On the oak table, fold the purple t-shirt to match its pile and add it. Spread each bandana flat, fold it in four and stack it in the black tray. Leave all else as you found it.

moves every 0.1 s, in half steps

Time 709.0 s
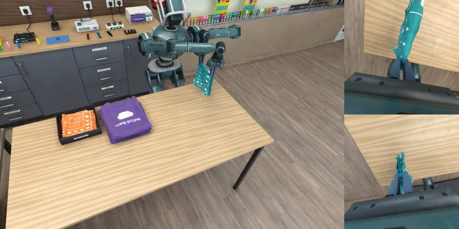C547 R585716553496599510409500458010e514672562 L570717587504599491409500458009e631671630

B498474500
B498472500
B499471500
B499470500
B498469500
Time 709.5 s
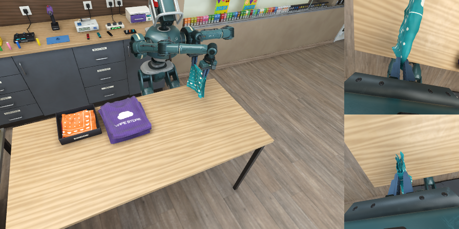C547 R571716547496599510409500458010e500672557 L555717581504599491409500457009e616671625

B498468500
B498467500
B498466500
B498465500
B498464500
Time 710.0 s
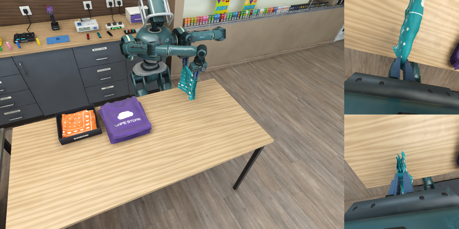C547 R554716540496599510409500458010e483672550 L538717574504599491409500457009e599671618

B498463500
B498462500
B498462500
B498461500
B498461499
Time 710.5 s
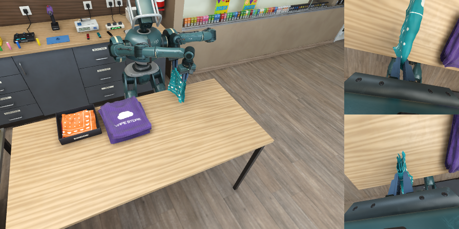C547 R535716533496599510409500458010e463672542 L519717566504599491409500457009e580671610

B498460499
B498460500
B498460500
B498460500
B498459500
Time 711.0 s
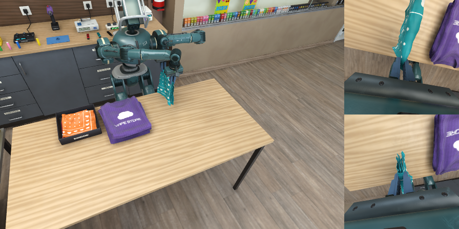C547 R514716524496599510409500458010e443672533 L498717558504599491409500458009e559671601

B498459500
B498459500
B498460500
B498460500
B498460500
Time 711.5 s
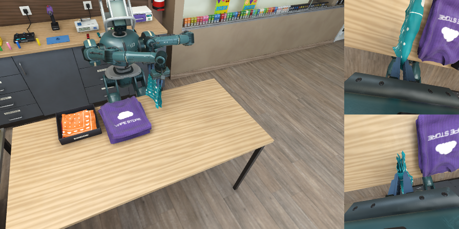C547 R493716516496599510409500458010e422672525 L478717549504599491409500458009e539671593

B498460500
B498461500
B498462500
B498462500
B498463500
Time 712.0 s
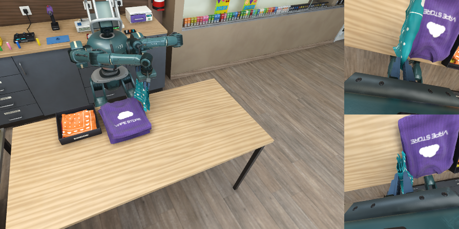C547 R473716508496599510409500458010e402672517 L458717541504599491409500458009e519671585

B498464500
B498464500
B498465500
B498466500
B498467500
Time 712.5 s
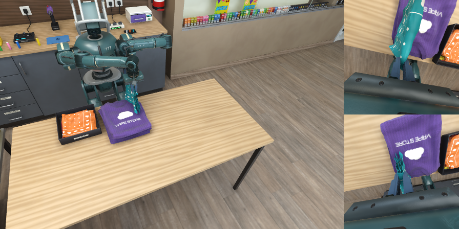C547 R455716500496599510409500458010e384672510 L439717534504599491409500458009e501671577

B498468500
B499469500
B499470500
B499472500
B498473500
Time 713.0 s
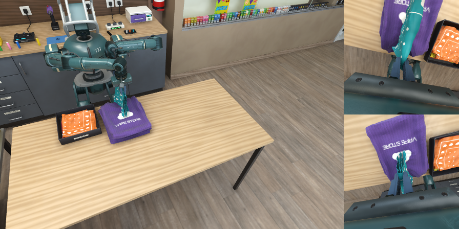C547 R439716494496599510409500458010e368672503 L424717527504599491409500458009e485671571

B498475500
B499476500
B499477500
B499478500
B499480500
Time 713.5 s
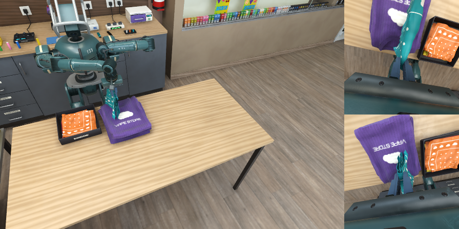C547 R427716489496599510409500458010e356672498 L412717522504599491409500458009e473671566

B499482500
B499484500
B499485499
B499487499
B499488500
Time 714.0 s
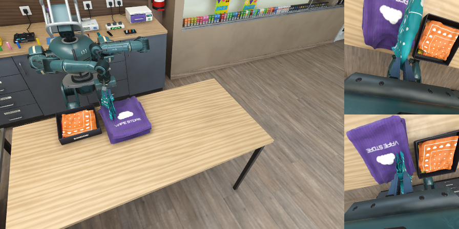C547 R419716485496599510409500458010e348672495 L403717519504599491409500458009e465671563

B500490501
B500492500
B500494500
B500495500
hold
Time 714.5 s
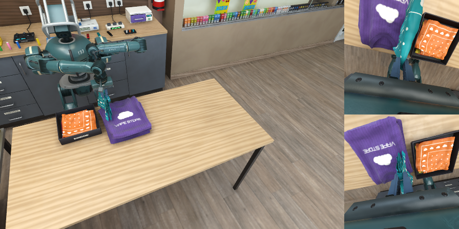C547 R415716484496599510409500458010e344672493 L400717518504599491409500458009e461671561

hold
hold
hold
hold
hold
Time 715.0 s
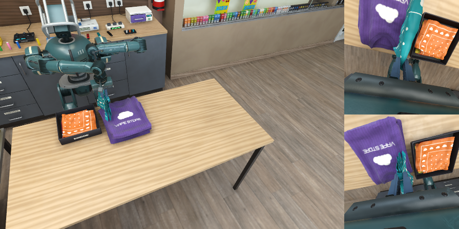C547 R415716484496599510409500458010e344672493 L400717517504599491409500458009e461671561

hold
hold
hold
hold
hold
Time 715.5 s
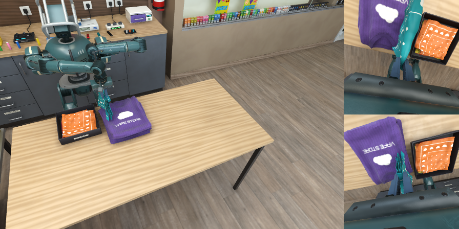C547 R415716484496599510409500458010e344672493 L400717517504599491409500458009e461671561

hold
hold
hold
hold
hold
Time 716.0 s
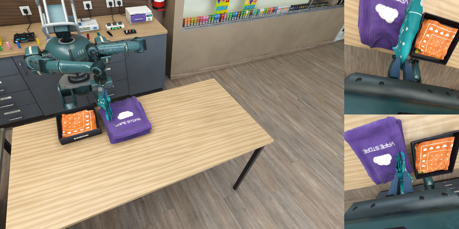C547 R415716484496599510409500458010e344672493 L400717517504599491409500458009e461671561

hold
R500510500501500497500 L500508500501500497500
R499518498503500496500 L497518499502500495500
R498522496504500494500 L496522497504500494500
R496524497504500494500 L496522497504500494500
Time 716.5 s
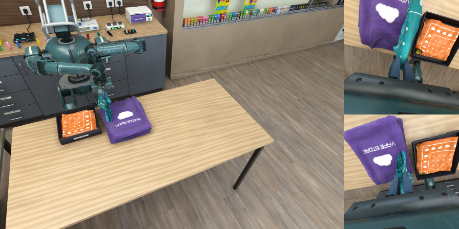C547 R415720484499599511409504458010e342673490 L399720517507599492409503458009e460672559

R495524498504500494500 L495522498503500492500
R494522496504500494500 L493522499503500492500
R490522494503498492500 L490524494503500492500
R486524494503500492500 L485524492504500494500
R480522492504500491500 L482522491505500493500
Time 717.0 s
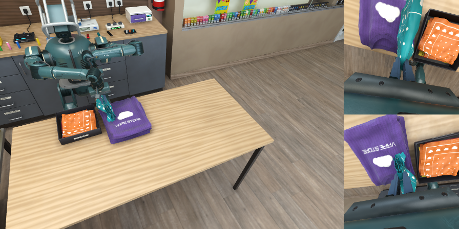C547 R413726482506599514410511458010e334675483 L397727516514599495410511458009e456672552

R479518490505500493500 L479518490504500491500
R477512490504500494500 L477512490503500492500
R475508490502500495500 L475506490502500495500
R473504487502500495500 L474504489
R470502486503500496500 L470504486503500496500
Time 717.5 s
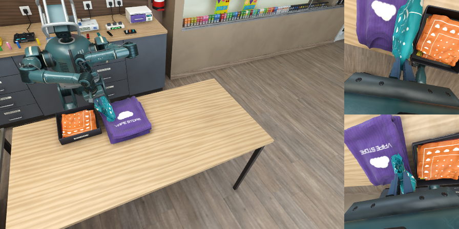C547 R406729479512598517411518458010e324676477 L390730513520598498411518458009e448671543

R468502485503500496500 L468504485502500495500
R468504485503500496500 L465502484502500495500
R467504483503500496500 L467502483
R467504483 L468504485501500497500
R466506486 L466506486
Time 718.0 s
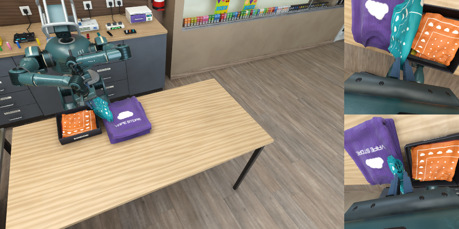C547 R397730475515597519411522459010e313677472 L381731509524597500412522459009e438670534

R466508486 L465506484
R465508484 L465506484
R467510483502500499500 L468508485e468498481
R467510483 L468508485e466498482
R466512486 L467510483e466502482
